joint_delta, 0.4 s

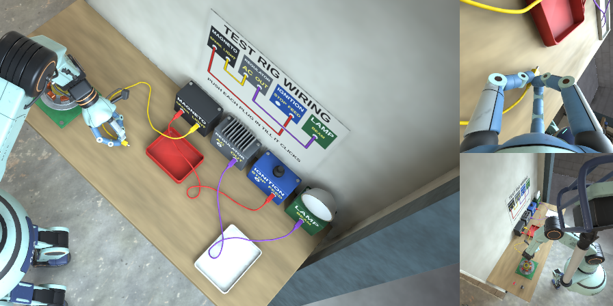R joints -64 43 114 116 -58 40, 302 297 25, 54 -45 -71, -30 -89 34, 0, tips 0 -12 142, -1 0 136, -7 9 142. Torso joints 287. Base. Camera 361 -276 1476, 16 34 -92, 99 -4 16

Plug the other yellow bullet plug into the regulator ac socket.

R494411614345525542511t500520489i486492489m522482480 B500500500
